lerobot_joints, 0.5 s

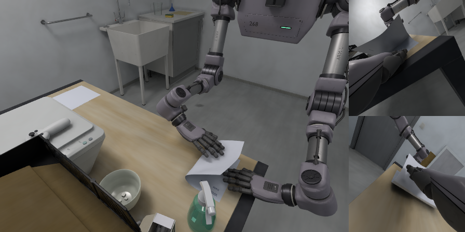R joints 16 -6 85 49 -93 -79, 475 -59 769, 2 31 -95, 5 95 31, 30, tips 55 104 74, 30 144 97, 5 153 102, -20 145 98, -44 123 85. L joints 26 8 55 66 -86 -98, 504 161 701, 3 -37 -93, -6 93 -37, 29, tips 55 -104 74, 30 -143 97, 5 -153 101, -20 -145 97, -44 -122 85. Torso joints 444. Base. Camera 966 171 1347, -64 -47 -61, -59 81 -1
{"right_j1.pos": 15.6, "right_j2.pos": -5.7, "right_j3.pos": 85.0, "right_j4.pos": 49.4, "right_j5.pos": -93.2, "right_j6.pos": -79.3, "right_grip.pos": 31, "right_thumb_x.pos": 55.5, "right_thumb_y.pos": 103.8, "right_thumb_z.pos": 74.2, "right_index_x.pos": 30.3, "right_index_y.pos": 143.6, "right_index_z.pos": 96.7, "right_middle_x.pos": 5.0, "right_middle_y.pos": 153.1, "right_middle_z.pos": 102.2, "right_ring_x.pos": -20.1, "right_ring_y.pos": 144.6, "right_ring_z.pos": 97.8, "right_little_x.pos": -44.5, "right_little_y.pos": 122.9, "right_little_z.pos": 84.7, "left_j1.pos": 25.9, "left_j2.pos": 8.0, "left_j3.pos": 55.0, "left_j4.pos": 66.1, "left_j5.pos": -85.7, "left_j6.pos": -98.2, "left_grip.pos": 31, "left_thumb_x.pos": 55.2, "left_thumb_y.pos": -103.7, "left_thumb_z.pos": 74.5, "left_index_x.pos": 30.3, "left_index_y.pos": -143.1, "left_index_z.pos": 96.8, "left_middle_x.pos": 5.0, "left_middle_y.pos": -153.3, "left_middle_z.pos": 101.4, "left_ring_x.pos": -20.1, "left_ring_y.pos": -144.7, "left_ring_z.pos": 97.4, "left_little_x.pos": -44.3, "left_little_y.pos": -122.2, "left_little_z.pos": 85.2, "t1.pos": 444.5, "forward.pos": 0.0, "left.pos": 0.0, "turn_left.pos": 0.0}

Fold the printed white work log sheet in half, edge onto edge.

{"right_j1.pos": 14.9, "right_j2.pos": -5.3, "right_j3.pos": 82.5, "right_j4.pos": 49.6, "right_j5.pos": -91.2, "right_j6.pos": -81.9, "right_grip.pos": 31, "right_thumb_x.pos": 55.3, "right_thumb_y.pos": 103.8, "right_thumb_z.pos": 74.2, "right_index_x.pos": 30.6, "right_index_y.pos": 143.7, "right_index_z.pos": 96.5, "right_middle_x.pos": 5.0, "right_middle_y.pos": 152.5, "right_middle_z.pos": 102.8, "right_ring_x.pos": -19.9, "right_ring_y.pos": 144.6, "right_ring_z.pos": 97.9, "right_little_x.pos": -44.3, "right_little_y.pos": 124.0, "right_little_z.pos": 83.9, "left_j1.pos": 25.2, "left_j2.pos": 7.3, "left_j3.pos": 55.9, "left_j4.pos": 63.1, "left_j5.pos": -85.2, "left_j6.pos": -97.2, "left_grip.pos": 15, "left_thumb_x.pos": 55.1, "left_thumb_y.pos": -103.7, "left_thumb_z.pos": 74.5, "left_index_x.pos": 29.3, "left_index_y.pos": -138.0, "left_index_z.pos": 102.3, "left_middle_x.pos": 5.0, "left_middle_y.pos": -138.4, "left_middle_z.pos": 116.5, "left_ring_x.pos": -20.3, "left_ring_y.pos": -145.3, "left_ring_z.pos": 96.8, "left_little_x.pos": -44.3, "left_little_y.pos": -122.4, "left_little_z.pos": 85.0, "t1.pos": 444.0, "forward.pos": 0.0, "left.pos": 0.0, "turn_left.pos": 0.0}
